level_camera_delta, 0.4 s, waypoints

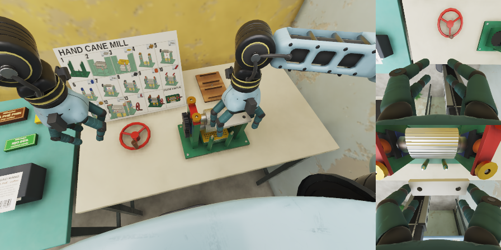R 131 423 246, 5 98 -17, 97 -1 24, 100, tips 18 -57 130, 19 59 130, -19 51 132, -19 -50 132. L -236 373 194, 0 100 -1, 97 0 23, 32, tips 19 24 131, 19 -24 131, -19 -24 131, -19 24 131. Base. Camera 648, 0 87 50, 100 0 0

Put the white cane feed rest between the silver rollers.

R489551500500500501484t500505501i500492502m500499500r500500500 L501500500500500500499t500500500i500500500m500501500r500500500 B500500500
